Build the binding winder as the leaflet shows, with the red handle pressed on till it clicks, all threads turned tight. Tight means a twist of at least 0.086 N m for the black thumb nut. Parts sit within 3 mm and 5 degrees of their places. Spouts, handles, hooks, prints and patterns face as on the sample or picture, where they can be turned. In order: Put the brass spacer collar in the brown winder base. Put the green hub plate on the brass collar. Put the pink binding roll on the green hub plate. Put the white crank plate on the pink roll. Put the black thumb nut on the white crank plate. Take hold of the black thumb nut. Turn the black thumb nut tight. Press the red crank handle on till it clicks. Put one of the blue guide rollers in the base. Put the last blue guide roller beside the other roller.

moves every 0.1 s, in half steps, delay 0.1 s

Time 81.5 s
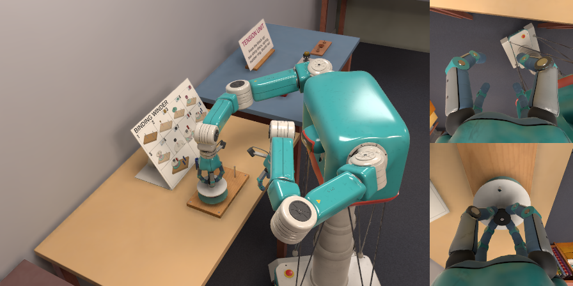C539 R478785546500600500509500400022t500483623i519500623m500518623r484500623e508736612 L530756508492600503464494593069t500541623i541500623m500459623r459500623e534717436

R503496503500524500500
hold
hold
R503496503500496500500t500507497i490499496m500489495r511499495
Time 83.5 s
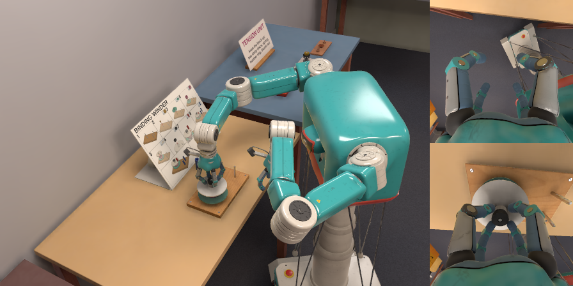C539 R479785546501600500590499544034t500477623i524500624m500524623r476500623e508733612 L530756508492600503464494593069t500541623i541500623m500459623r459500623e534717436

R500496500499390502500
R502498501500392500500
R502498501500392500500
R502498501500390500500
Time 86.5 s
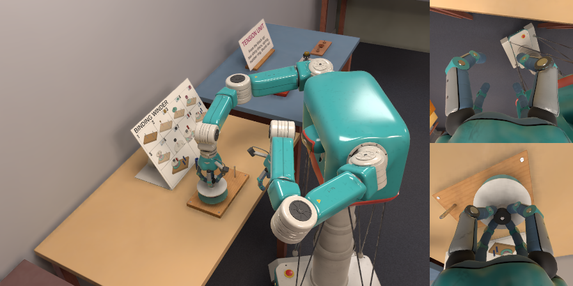C539 R479785546500600501402500518023t500481623i522500623m500518623r483500623e508730612 L530756508492600503464494593069t500541623i541500623m500459623r459500623e534717436

R500496500500610500500t500509496m500489495r510500495
R500496500499610502500t500511496i485500494m500488495r511500495
R500496500499610502500t500512495i483500493m500486494r513500494
R498496499500610500500t500513493i482499491m500485492r515500492e502508501
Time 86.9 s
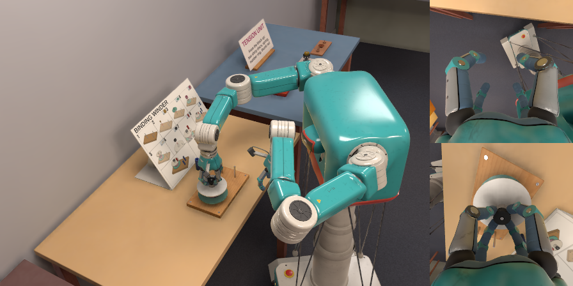C539 R479785546500600500445500584023t500481623i521500623m500517622r484500622e508730613 L530756508492600503464494593069t500541623i541500623m500459623r459500623e534717436

R497496501500610500500t500513493i482499491r515499492
R497496503501610503500i482499491r515499492
R497496503501610503500t500512494i482499491r515499492
R497496503500610500500
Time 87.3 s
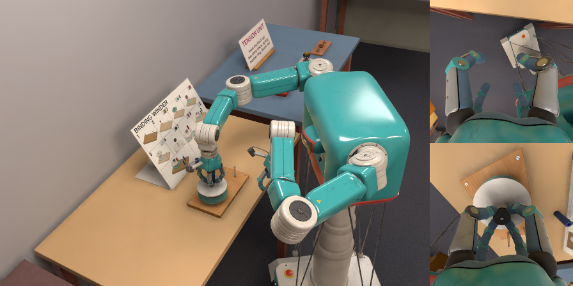C539 R479786546500600500522500598022t500482623i521500623m500517622r484500622e508732612 L530756508492600503464494593069t500541623i541500623m500459623r459500623e534717436

R496496505500610500500
R496496505502612501500
R498496506502612501500t500513494i483499492m501484492r515499492e502510501
R497496507500610500500i483499492m501484492r515499492
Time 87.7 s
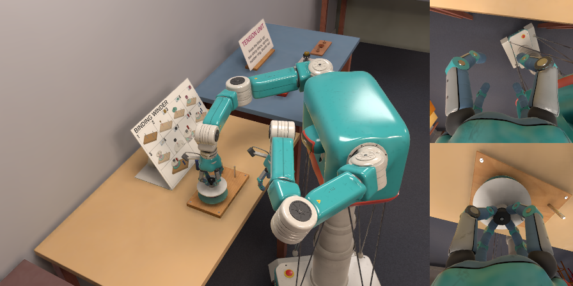C539 R479786545501600500586499551023t500482623i520500623m500518622r484500622e508732612 L530756508492600503464494593069t500541623i541500623m500459623r459500623e534717436

R499496508500610500500i483499492m501484492r516499492
R499496508502610501500i483499492m501484492r516499492
R499496508502610501500i483499492m501484492r516499492
R501496507502610501500i484499492m501483492r516499491
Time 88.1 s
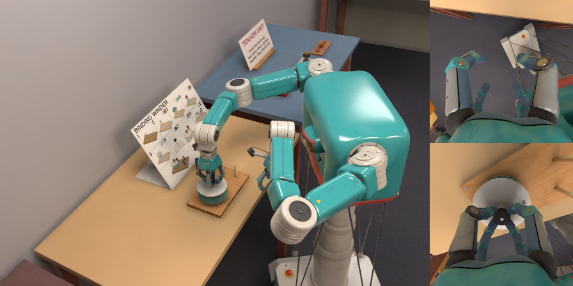C539 R478786545500600500596500473023t500482623i520500622m500518622r483500623e508734612 L530756508492600503464494593069t500541623i541500623m500459623r459500623e534717436

R501496507503610499500t500512494i484498492r516499491
R501496507501610498500i484498492r516499491
R503496508500610500500i484498492r516498491e501516503
R504496506502610501500i484498492r516498492
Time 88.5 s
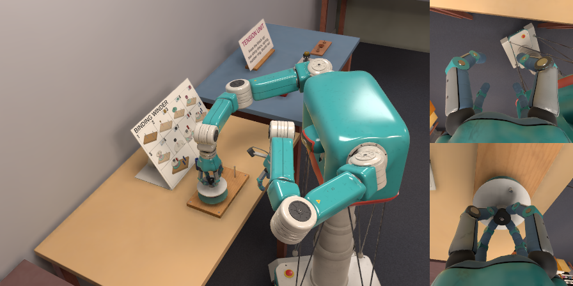C539 R478786546500600500547500412023t500483623i520500623m500519623r483500622e508735612 L530756508492600503464494593069t500541623i541500623m500459623r459500623e534717436

R504496506503604499500i484498492r516499492
R504496506500566500500i484499492m500482491r516499492
R505496504500524500500i483499492r516499492
Ri483499492r516499492
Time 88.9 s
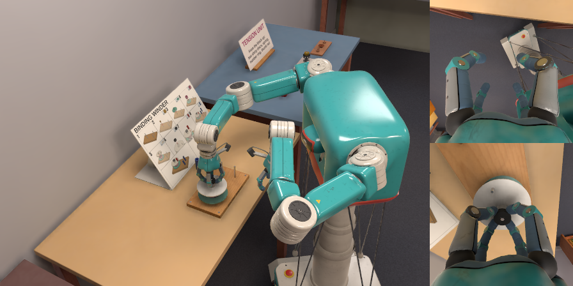C539 R478786546500600500489500401022t500483622i520500623m500519623r484500622e509737612 L530756508492600503464494593069t500541623i541500623m500459623r459500623e534717436

Ri483499492r516499492
R502496501500500500500i483499492r516499492
Ri483499492r516499492
R504496501i482499491r515499492
Ri482499491r515499492
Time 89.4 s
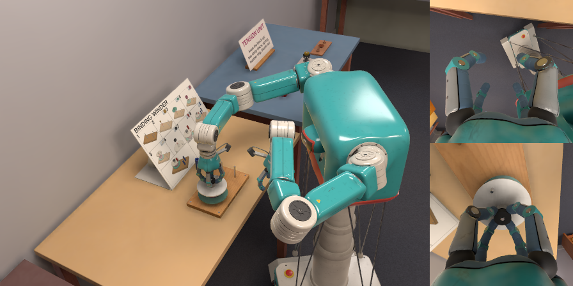C539 R478786546500600500488500401022t500483622i521500623m500518623r484500622e509737612 L530756508492600503464494593069t500541623i541500623m500459623r459500623e534717436

R502496501500500500500i482499491m501482491r515499492
Ri482499491m501482491r515499492
Ri482499491m501482491r515499492
hold
Rt500511495i483499492m501483492r514499493
R504496501500498500500t500505498i492499497m500491497r507499497
R505496504502494501500t500499500i500500501m500500501r499500500
R505496504502492501500t500499500i502500500m500501500r499500500
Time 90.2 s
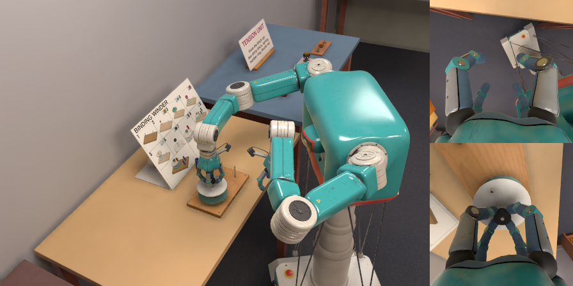C539 R478785546500600500489500401023t500482623i521500623m500519623r484500623e509737612 L530756508492600503464494593069t500541623i541500623m500459623r459500623e534717436

R505496504500488500500t500497500i503500500m500502500r498500500
R506498502501474498500t500497500i503500500m500502499r497500500
R504498501501454498500t500497500i502500500
R502496501500430500500i500500499m500501499r499500499
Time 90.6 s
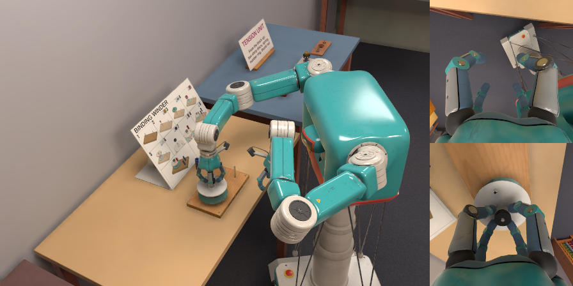C539 R478785546501600500505500400030t500479623i524500623m500523624r480500623e509737612 L530756508492600503464494593069t500541623i541500623m500459623r459500623e534717436

R500496500499408502500
R502498501500396500500t500499500r498500500
R503498499500392500500
R503496499500390500500i500500501
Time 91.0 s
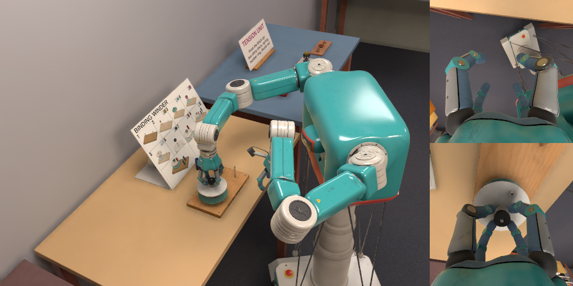C539 R478785546501600500566500425032t500478623i523500622m500523623r478500623e508735612 L530756508492600503464494593069t500541623i541500623m500459623r459500623e534717436

R502496501500390500500r499500500
R502496501500390500500t500499500
R502496501500390500500
R503498499500390500500r499500500
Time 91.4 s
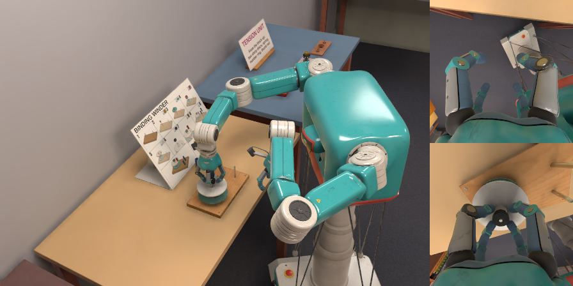C539 R478785546501600500600499497033t500477623i524500623m500523623r477500623e508733612 L530756508492600503464494593069t500541623i541500623m500459623r459500623e534717436

R503498499500392500500
R502496501499392502500
R500496500499390502500
R502498501500390500500
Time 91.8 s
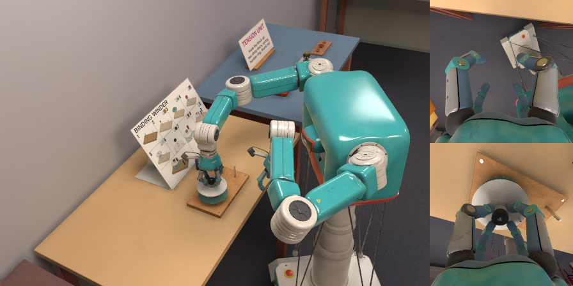C539 R478785546500600500571500570034t500476623i524500623m500523623r476500623e508732612 L530756508492600503464494593069t500541623i541500623m500459623r459500623e534717436

R502498501500392500500
R502496501500390500500
R502496501500390500500
R500496500500392500500e500504496
